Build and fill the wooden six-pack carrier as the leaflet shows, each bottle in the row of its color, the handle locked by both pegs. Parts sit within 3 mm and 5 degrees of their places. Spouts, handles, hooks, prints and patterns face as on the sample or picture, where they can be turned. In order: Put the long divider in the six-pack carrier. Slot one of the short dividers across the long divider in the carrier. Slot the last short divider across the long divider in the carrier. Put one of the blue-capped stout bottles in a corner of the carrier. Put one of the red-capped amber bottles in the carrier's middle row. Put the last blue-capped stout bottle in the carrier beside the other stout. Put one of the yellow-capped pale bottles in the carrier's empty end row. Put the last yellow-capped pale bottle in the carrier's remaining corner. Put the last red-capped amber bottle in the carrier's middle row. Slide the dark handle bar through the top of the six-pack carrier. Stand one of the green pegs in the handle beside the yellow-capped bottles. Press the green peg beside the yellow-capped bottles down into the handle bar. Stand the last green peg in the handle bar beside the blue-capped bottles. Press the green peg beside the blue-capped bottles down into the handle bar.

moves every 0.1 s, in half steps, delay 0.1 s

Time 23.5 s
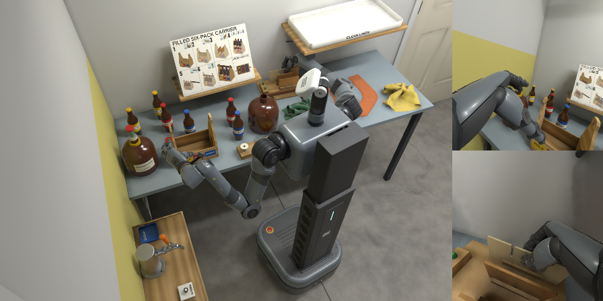C551 R572877711461591490476500597000t517538623i524553625m506553623r487541560e632828609 L435811502505556583589535471096t517513622i529394624m506393625r482393621e508865459

R500492500
R500480500
R502466499503500501500t502511496i499493497m500497498r500501499
R502456495509500501500
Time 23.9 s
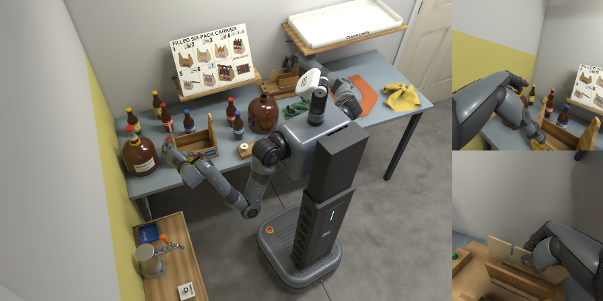C551 R572875711461591490476500597000t517538623i524553625m506553624r487542557e634827609 L435811502505556583589534471096t517513622i529394624m506393625r482393621e508865459

R505454490518500504500r500501499e554504485
R506456485527500505500
R505456479532500506500t502512496i499492497
R505454477535500509500t502514495i499491497m500495498
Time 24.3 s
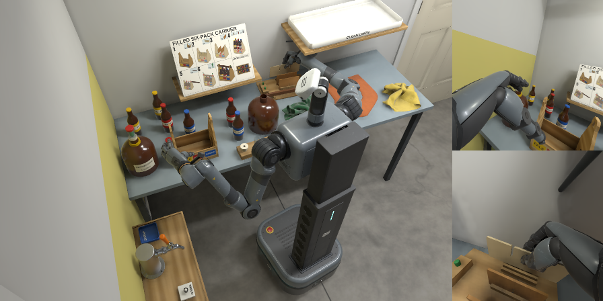C551 R573865709458591505477484596000t517538623i524553625m506554623r486543556e647829605 L435811502505556583589534471096t517513622i529394623m506393625r482393621e508865459

R507454477536500511500t502516495
R507456470535498509500t502517494i499490496m500494497
R514460449530498508500
R522468424524500509500
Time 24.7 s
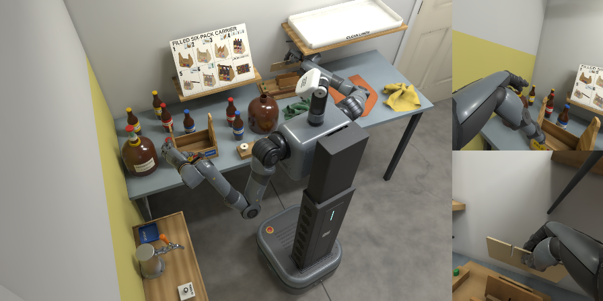C551 R573856705453585524478462590000t516538623i524553625m506554624r486543556e654834598 L435811502505556583589534471096t517513622i529394623m506393625r482393621e508865459

R525480409
R517492401500500500500
R492498403488500496500
R468502407478500493500
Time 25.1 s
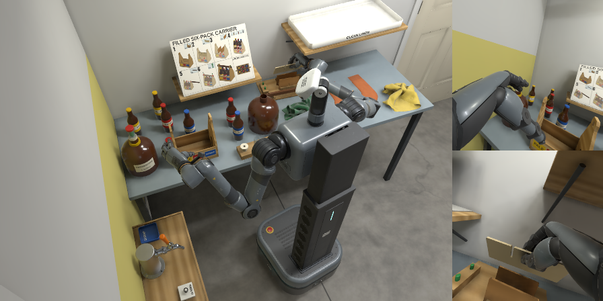C551 R578851686450580533479452585000t516538623i524553625m506554624r486543556e666841584 L435810502505556583589535471096t517513622i529394623m506393625r482393621e508865459

R446502417472500493500e499488511
R433502422468500492500
R426498428465498491500
R424496433465498491500
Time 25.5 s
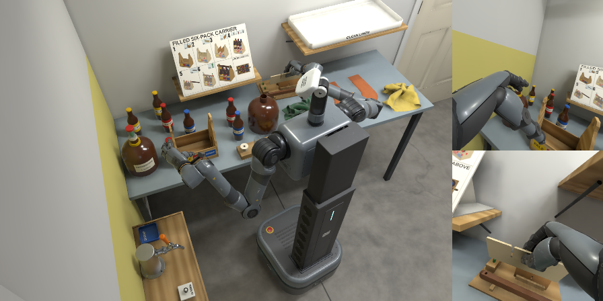C551 R568851667454587518478470593000t516538623i524553625m506554624r486543556e666840584 L435811502505556583589535471096t517513622i529394623m506393625r482393621e508865459

R425480437466500493500
R434458443468500494500
R454430459478500497500
R475410477489500498500
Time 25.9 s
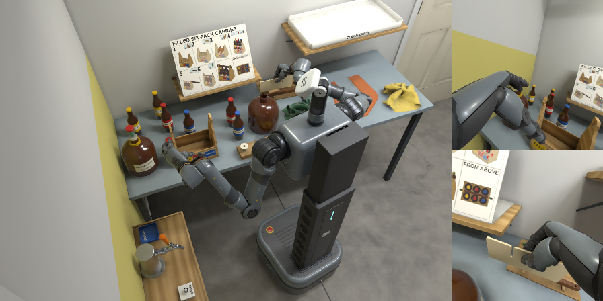C551 R551845651460591493477497597000t516538623i524553625m506554624r486543556e652837597 L434811502505556583589534471096t517513622i529394623m506393625r482393621e508865459

R490406489496498499500
R499416496t503514495i499491496m500496498
R502438499t503511497i499492497m500497499
R500460500
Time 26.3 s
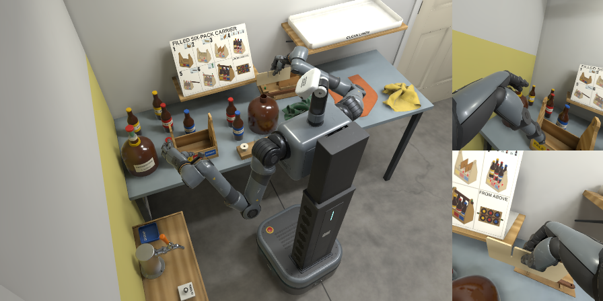C551 R549829649460591490476500597000t516538623i524553625m506554624r486543556e648832603 L435811502505556583589535471096t517513622i529394623m506393625r482393621e508865459

R500482500
R500496500
hold
hold
R500496500e503490501 L500496500
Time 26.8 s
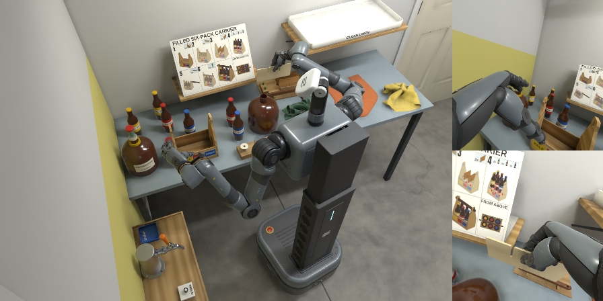C551 R549823649460591490476500597000t517538624i524553625m506554624r486543556e647830604 L435811502505556583589534471096t517513622i529394623m506393625r482393621e508865459

R500486500e503480501 L500488500e500488500
R500474500e503472501 L500474500e500474500
R502462499e500462500 L502462499e500462500
R502450499e499454503 L502452499e495456498
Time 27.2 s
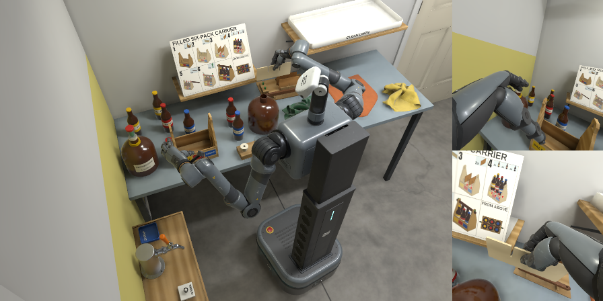C551 R549819649460591490476500597000t517538624i524553625m506554624r486543556e647824604 L435806502505556583589534471096t517513622i529394623m506393625r482393621e508860459

R500448500e497454503 L500448500e492456496
R500454500e497456503 L500454500e495456498
R500460500e498460501 L500460500e500460500
R500462500e500460500 L500462500e500460500
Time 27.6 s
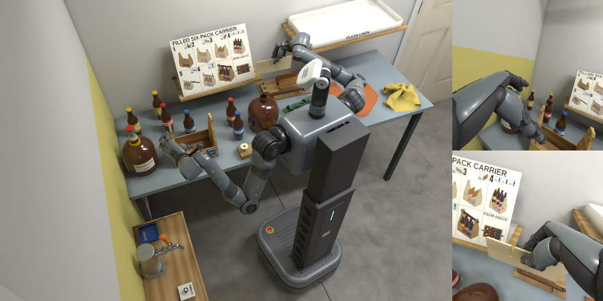C551 R549810649460591490476500597000t517538624i524553625m506554624r486543556e647816605 L435797502505556583589534471096t517513622i529394623m506393625r482393621e507853458

R500460500e500460500 L500458500e500460500
R502460499e500460500 L500460500e501460502
R502460499e500460500 L499462498e503460501
R500460500e500458500 L500460500e503460501
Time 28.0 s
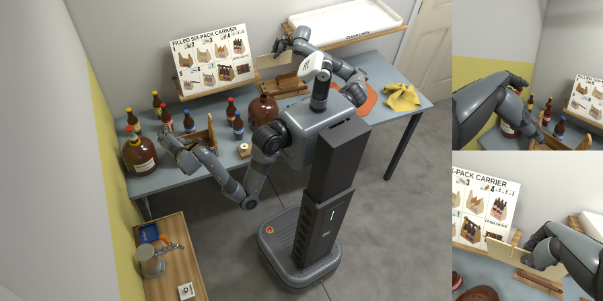C551 R549800649460591490476500597000t517538624i524553625m506554624r486543556e647806605 L435787502505556583589535471096t517513622i529394623m506393625r482393621e507842458

R500458500e498458501 L500458500e500458500
R500460500e500458500 L502460499e502460499
R500462500e500460500 L502462499e503460501
R500470500e501464497 L500470500e508464504
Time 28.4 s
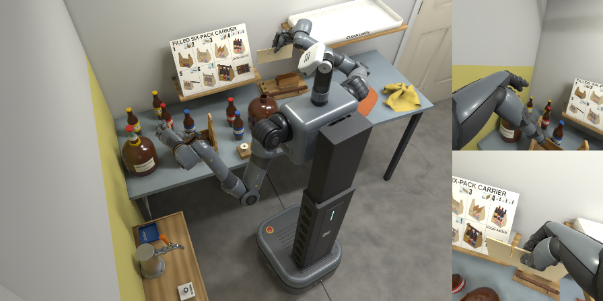C551 R549791649460591490476500597000t517538624i524553625m506554624r486543556e647797605 L435779502505556583589534471096t517513622i529394623m506393625r482393621e507833458

R500482500e503476497 L500482500e508474506
hold
hold
hold
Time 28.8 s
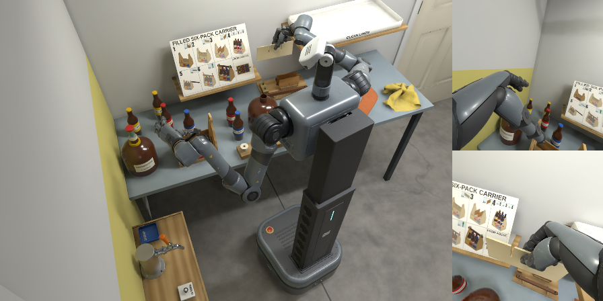C551 R549788649460591490476500597000t517538624i524553625m506554624r486543556e647793604 L435775502505556583589534471096t517513622i529394623m506393625r482393621e508830459

hold
hold
B497500499
B485500498
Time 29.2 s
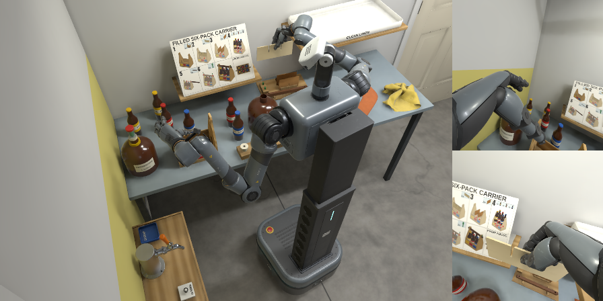C551 R549788649460591490476500597000t517538624i524553625m506554624r486543556e647794604 L435775502505556583589534471096t517513622i529394623m506393625r482393621e508830459

B469500497
B456500496
B450500495
B452500494
